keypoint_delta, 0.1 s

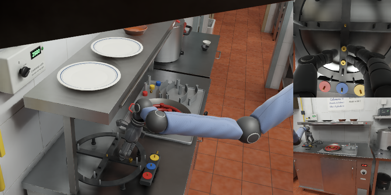R -49 977 1133, -29 96 -1, 28 9 96, 21, tips 0 -22 176, 15 21 178, -15 21 178. Base. Camera 1070, 3 51 86, 100 -5 0

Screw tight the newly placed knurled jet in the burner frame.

R531482495475488493456485497t500500500i500500500m500500500 B500500500
